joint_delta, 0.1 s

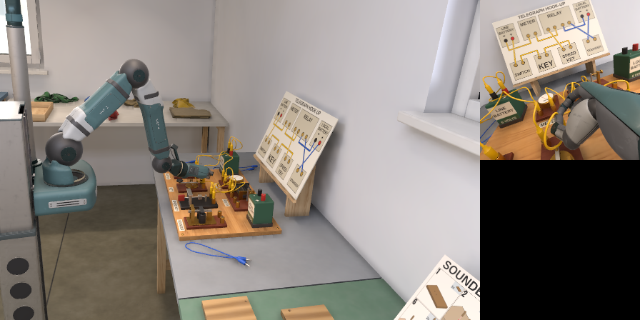R joints -11 39 130 -54 70, 602 144 89, 52 68 -52, 80 -61 1, 0, tips 18 40 106, 20 50 107, 7 44 64. Torso joints 649. Base. Camera 38 -1443 755, 39 86 -33, 92 -39 7

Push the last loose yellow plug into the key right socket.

R499517495493500501t503523484i505478482m500501500 B500500500
